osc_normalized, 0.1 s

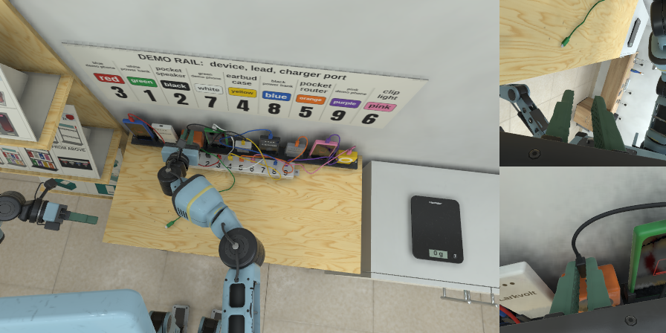R 742 9 127, 90 0 -43, 0 -100 0, 10. L 418 227 175, -1 -86 -51, 0 -51 86, 22. Base. Camera 343 -249 1123, 30 4 -95, 12 -99 0

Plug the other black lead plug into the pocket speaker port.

[0.000, 0.000, -0.009, 0.000, 0.000, 0.000, 1.00, 0.000, 0.000, 0.000, 0.000, 0.000, 0.000, 0.60, 0.000, 0.000, 0.000]
